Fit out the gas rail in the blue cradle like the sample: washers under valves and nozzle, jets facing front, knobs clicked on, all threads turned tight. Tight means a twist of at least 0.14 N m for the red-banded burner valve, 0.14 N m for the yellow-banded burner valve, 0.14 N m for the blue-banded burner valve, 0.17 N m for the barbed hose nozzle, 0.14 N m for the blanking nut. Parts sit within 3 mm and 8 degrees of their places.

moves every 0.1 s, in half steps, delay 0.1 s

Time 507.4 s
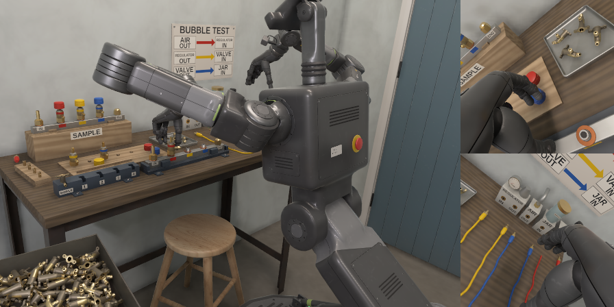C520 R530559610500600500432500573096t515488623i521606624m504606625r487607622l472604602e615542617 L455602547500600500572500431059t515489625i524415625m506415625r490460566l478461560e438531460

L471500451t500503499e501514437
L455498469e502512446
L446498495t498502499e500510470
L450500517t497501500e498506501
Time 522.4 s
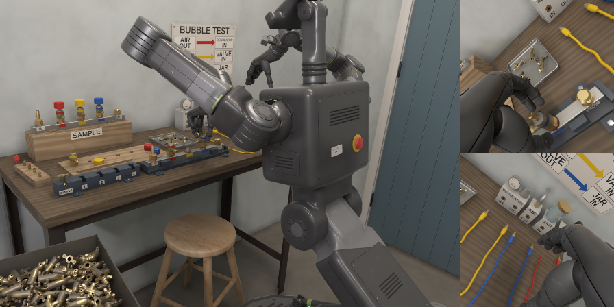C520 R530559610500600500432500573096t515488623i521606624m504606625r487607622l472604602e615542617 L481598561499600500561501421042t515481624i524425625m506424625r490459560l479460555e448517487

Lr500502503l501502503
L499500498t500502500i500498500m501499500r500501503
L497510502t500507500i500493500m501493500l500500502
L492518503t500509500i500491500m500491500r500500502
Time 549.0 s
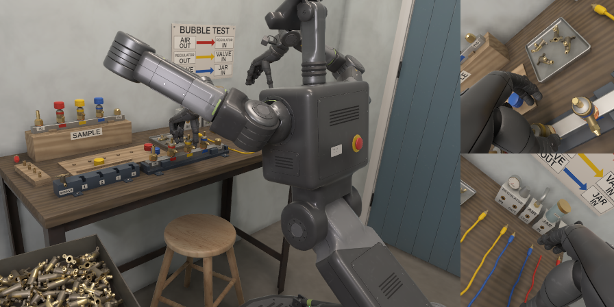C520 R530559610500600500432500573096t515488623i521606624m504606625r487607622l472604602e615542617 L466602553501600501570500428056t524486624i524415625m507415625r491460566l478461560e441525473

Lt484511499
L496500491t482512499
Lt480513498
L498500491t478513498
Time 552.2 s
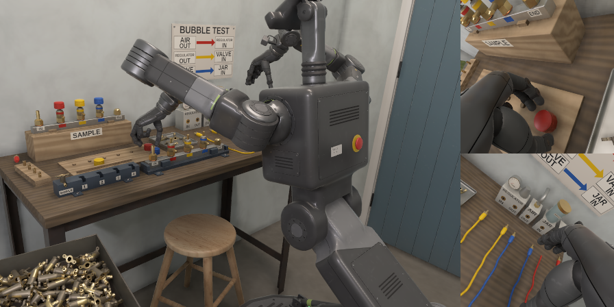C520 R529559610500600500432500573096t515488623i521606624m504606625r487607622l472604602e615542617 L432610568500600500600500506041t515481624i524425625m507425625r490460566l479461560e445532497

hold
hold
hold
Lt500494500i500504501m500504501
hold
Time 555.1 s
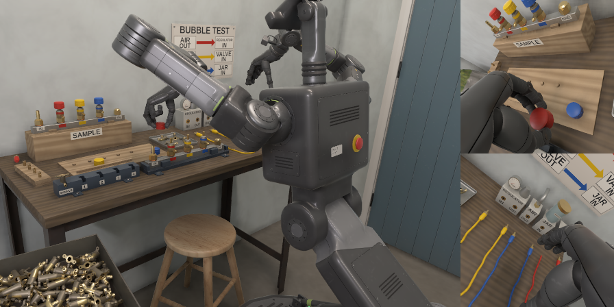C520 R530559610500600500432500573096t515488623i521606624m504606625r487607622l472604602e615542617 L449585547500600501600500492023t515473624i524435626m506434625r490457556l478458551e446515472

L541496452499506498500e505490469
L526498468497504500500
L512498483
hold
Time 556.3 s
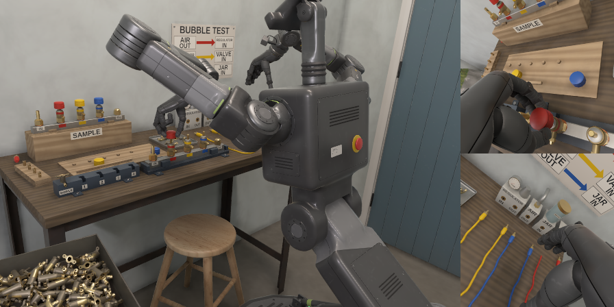C520 R529559610500600500432500573096t515488623i521606624m504606625r487607622l472604602e614542617 L456590538502600500599498488023t515473624i524435626m506434625r490457556l478458551e445517469

Lt502486497i498507498m500506499
Lt502488497i498506498m500505499
L502498499
hold
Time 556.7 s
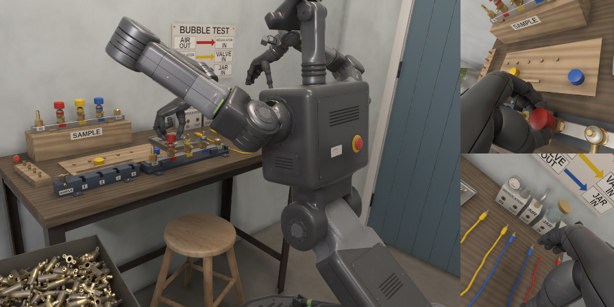C520 R529559610500600500432500573096t515488623i521606624m504606625r487607622l472604602e614542617 L456592538502600500599498488024t515474624i524435625m506434626r490457556l478458551e444517470

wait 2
Lt501494499i500503499m500502499
Lt500501500i500501500m500501500
Li500499500m500499500
Lt500501500i500498500m500498500
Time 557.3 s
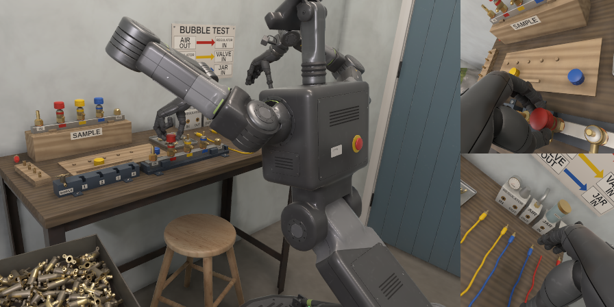C520 R529559610500600500432500573096t515488623i521606624m504606625r487607622l472604602e614542617 L456592538502600500599498488026t515475624i524434626m506434626r490457556l478458551e444517470

Lt500501500i500497500m500497500
Lt500502500i500497500m500497500
Lt500505500i500495500m500495500r500502504l501502502
Lt500503500r500501504l500501503
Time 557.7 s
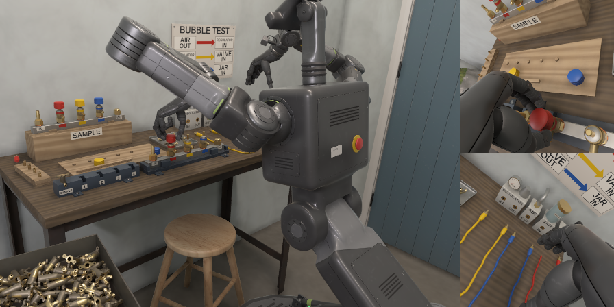C520 R529559610500600500432500573096t515488623i521606624m504606625r487607622l472604602e614542617 L456592538502600500599498488031t515477624i524431626m506430626r490457556l478458551e444517470

Lr500502507l501502506
Ll500500504
L500490497501500502500r500500504l500500502
L500476497r500500502l500500502
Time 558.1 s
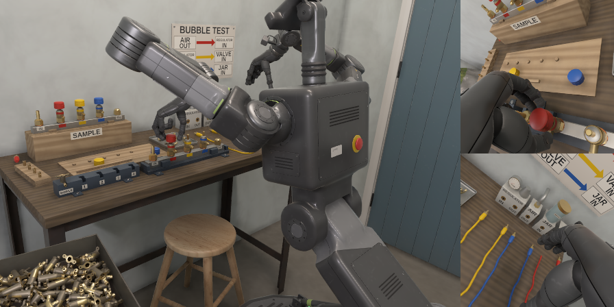C520 R529559610500600500432500573096t515488623i521606624m504606625r487607622l472604602e614542617 L456592538502600500599498488037t515479624i524427626m506427626r490459563l478460556e444517470

L494468499500500503500r500500502
L478470501
L470480503r500500502l500500501e501496484
L467494502
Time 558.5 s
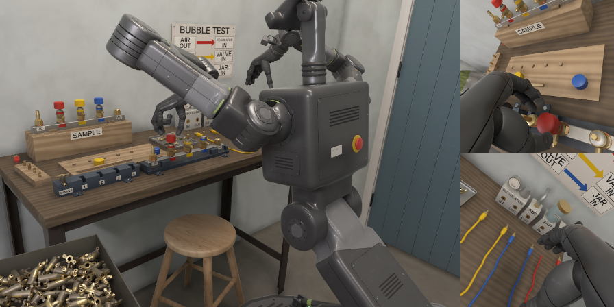C520 R530559610500600500432500573096t515488623i521606624m504606625r487607622l472604602e614542617 L453587539500600500599500488037t515479624i524427626m506427626r490459565l478460558e445516467

L476506501
L489518498l501501501
L499522498r500501500
L503528498
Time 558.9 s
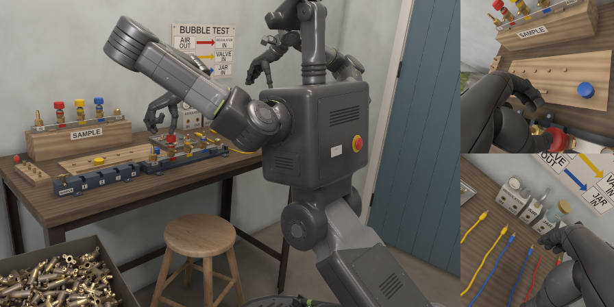C520 R530559610500600500432500573096t515488623i521606624m504606625r487607622l472604602e615542617 L449588539500600501599500488037t514480624i524427626m506427626r490459566l478461559e444517466

L500534497t501500500
L499538496
L498540494t503501501
L498540494
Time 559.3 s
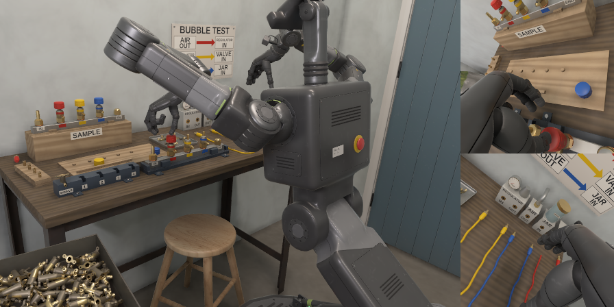C520 R530559610500600500432500573096t515488623i521606624m504606625r487607622l472604602e615542617 L450589540501600502599499488036t513478623i524427626m506427626r490460566l479461559e444518466

hold
Lt504502503
hold
L496532495t505503503
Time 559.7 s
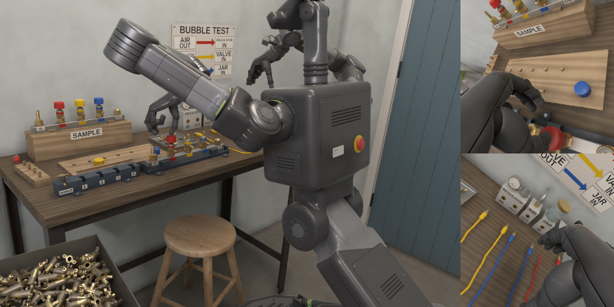C520 R530559610500600500432500573096t515488623i521606624m504606625r487607622l472604602e614542618 L450589540502600502599498488035t513478623i524427626m506427626r490460566l479461559e443519466

L496522495
L498510497t505504502
L500498497
L510492497e509484508
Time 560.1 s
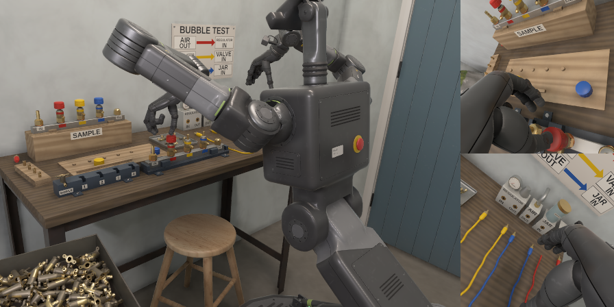C520 R530559610500600500431500573096t515488623i521606624m504606625r487607622l472604602e614542618 L449588539502600501599498488037t515479625i524427626m506427626r490460566l479461559e444518465

L526490495e511480512
L537496493t499499500e509484516
L535510494t497498499e504494519
L522522496e499502518
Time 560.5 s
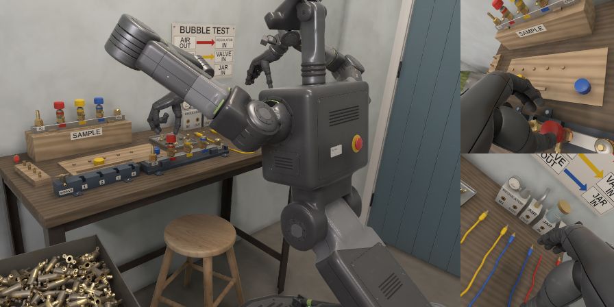C520 R530559610500600500432500573096t515488623i521606624m504606625r487607622l472604602e615542617 L454588538500600500599500488039t518481626i524427626m506427626r490460566l479461559e445515468

L510528497t498499499e496506515
L503522498
L500512497
hold
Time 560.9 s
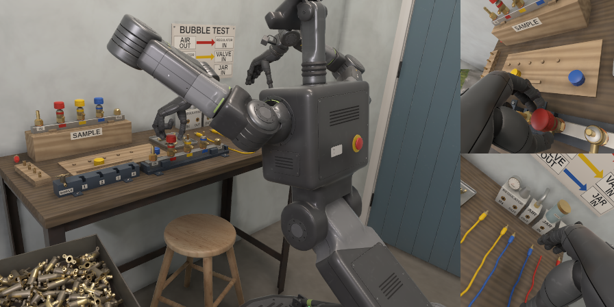C520 R529559610500600500432500573096t515488623i521606624m504606625r487607622l472604602e615542617 L456593538500600500599500488037t515479625i524427626m506427626r490460566l479461559e445517471

hold
Lt500494500i500505500m500506500
hold
Lt500494500i500506500m500506500
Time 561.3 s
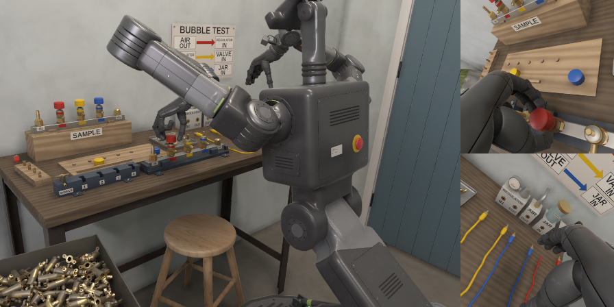C520 R530559610500600500432500573096t515488623i521606624m504606625r487607622l472604602e615542617 L456593538500600500599500488029t515475625i524431626m506431626r490460566l479461559e445517471

Lt500495500i500506500m500506500
Lt500500499i500506500m500503500
Lt500497499i500501500m500502499
Lt500492498i499502499m500503498r500499498l500500499
Lr500500497l500500497
L502496499
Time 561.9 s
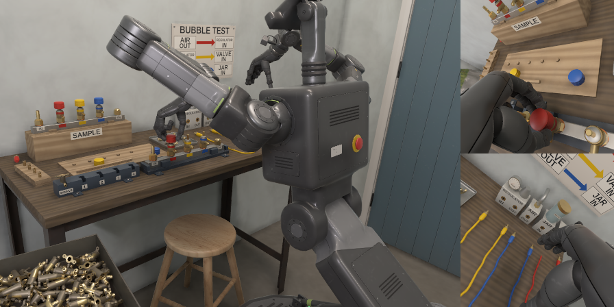C520 R529559610500600500432500573096t515488623i521606624m504606625r487607622l472604602e615542617 L456593538500600500599500488025t515474624i524434626m507434626r490460565l479461559e445517471

L500490497i500503499m500504499r500500497
L500488497r500500497l501499498
Ll501499498
Lr500499498
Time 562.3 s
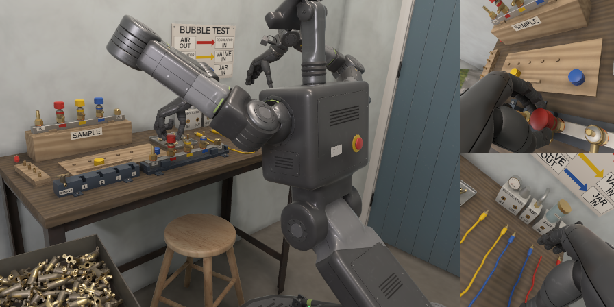C520 R529559610500600500432500573096t515488623i521606624m504606625r487607622l472604602e615542617 L456592538501600500599499488025t516474625i524434626m507433626r490460562l479460556e445516470

Lr500499498l500499498
hold
Lt500497499i500502499m500502499l500500499
Lt501500500i500499500m500501500r500501501l500501501
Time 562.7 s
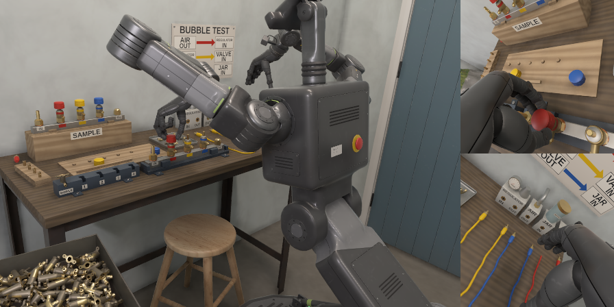C520 R529559610500600500432500573096t515488623i521606624m504606625r487607622l472604602e615542617 L456592538500600500599500488025t516474625i524434625m507433626r490459560l479459554e445516470

Lt500501500m500499500
Lt500502500i500498500m500498500
Lt500502500i500498500m500497500
Lt500503500i500497500m500497500
Lt499505500i500494500m500494499r500500502l501500502
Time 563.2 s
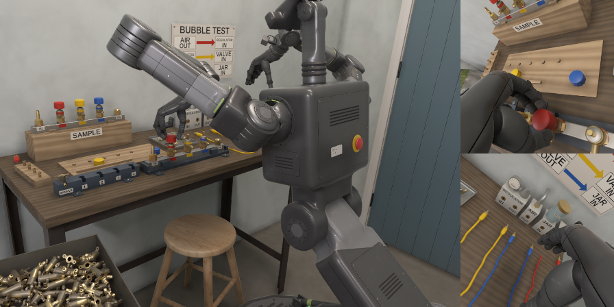C520 R530559610500600500432500573096t515488623i521606624m504606625r487607622l472604602e615542617 L456591538500600500599500488030t516476625i524431625m507430626r490460561l478460555e445516470

Lt499504500m500496499l501501502
Li499497500r500500502l501501503
Lr500500502l500500502
L500490500r500500502l500500502
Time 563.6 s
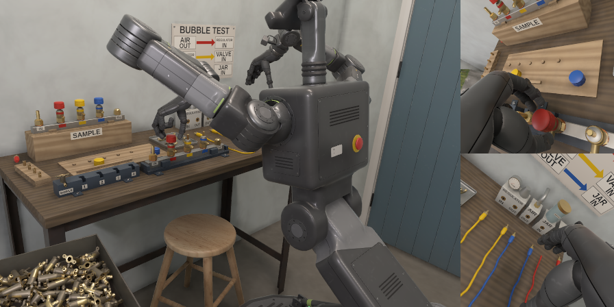C520 R529559610500600500432500573096t515488623i521606624m504606625r487607622l472604602e615542617 L456591538500600500599500488039t515480625i524426625m507426625r491460563l479461557e445516470

L498476501500502500500r500500502
L490468513500508500500t500501500i500499500m500499500l500500502
L474474529500514500500r499500501l500500501
L459490548502520499500
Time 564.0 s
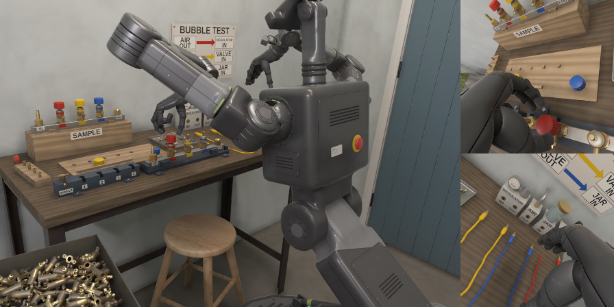C520 R530559610500600500432500573096t515488623i521606624m504606625r487607622l472604602e615542617 L454587541500600500599500483040t515481625i524425625m507425625r490460565l479461559e445516469

L447506562502524499500e491518514
L445524566501526502500
L451544561501526502500
L462558546501522502500
